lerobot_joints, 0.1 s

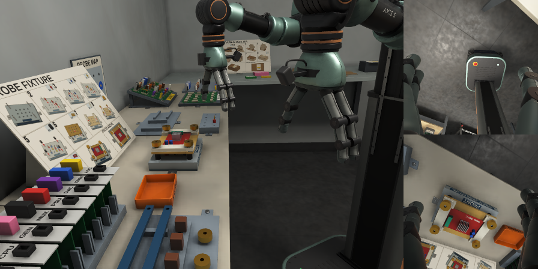R joints 14 -11 92 -11 -106 -90, 487 -176 164, 0 0 -100, 0 100 0, 126, tips 0 -75 146, 12 74 147, -12 74 147. L joints 13 -9 93 -9 -106 89, 484 183 164, 0 0 -100, 0 -100 0, 126, tips 0 75 145, 12 -74 147, -12 -74 147. Torso joints 930. Base. Camera 847 517 348, -38 -86 -35, -90 43 -5
{"right_j1.pos": 13.7, "right_j2.pos": -10.6, "right_j3.pos": 92.3, "right_j4.pos": -10.8, "right_j5.pos": -106.0, "right_j6.pos": -90.5, "right_grip.pos": 100, "right_thumb_x.pos": 0.0, "right_thumb_y.pos": -74.9, "right_thumb_z.pos": 145.6, "right_index_x.pos": 11.5, "right_index_y.pos": 73.6, "right_index_z.pos": 146.7, "right_middle_x.pos": -11.5, "right_middle_y.pos": 73.6, "right_middle_z.pos": 146.7, "left_j1.pos": 13.2, "left_j2.pos": -9.4, "left_j3.pos": 93.3, "left_j4.pos": -9.5, "left_j5.pos": -106.4, "left_j6.pos": 89.5, "left_grip.pos": 100, "left_thumb_x.pos": 0.0, "left_thumb_y.pos": 75.2, "left_thumb_z.pos": 145.4, "left_index_x.pos": 11.5, "left_index_y.pos": -74.1, "left_index_z.pos": 146.5, "left_middle_x.pos": -11.5, "left_middle_y.pos": -74.1, "left_middle_z.pos": 146.5, "t1.pos": 930.1, "forward.pos": 0.0, "left.pos": 0.0, "turn_left.pos": 0.0}

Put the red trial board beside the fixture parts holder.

{"right_j1.pos": 13.7, "right_j2.pos": -10.7, "right_j3.pos": 92.3, "right_j4.pos": -10.8, "right_j5.pos": -106.0, "right_j6.pos": -90.5, "right_grip.pos": 100, "right_thumb_x.pos": 0.0, "right_thumb_y.pos": -74.9, "right_thumb_z.pos": 145.6, "right_index_x.pos": 11.5, "right_index_y.pos": 73.6, "right_index_z.pos": 146.7, "right_middle_x.pos": -11.5, "right_middle_y.pos": 73.6, "right_middle_z.pos": 146.7, "left_j1.pos": 13.2, "left_j2.pos": -9.4, "left_j3.pos": 93.2, "left_j4.pos": -9.4, "left_j5.pos": -106.4, "left_j6.pos": 89.5, "left_grip.pos": 100, "left_thumb_x.pos": 0.0, "left_thumb_y.pos": 75.2, "left_thumb_z.pos": 145.4, "left_index_x.pos": 11.5, "left_index_y.pos": -74.1, "left_index_z.pos": 146.5, "left_middle_x.pos": -11.5, "left_middle_y.pos": -74.1, "left_middle_z.pos": 146.5, "t1.pos": 930.1, "forward.pos": 2.3, "left.pos": -19.7, "turn_left.pos": 5.7}
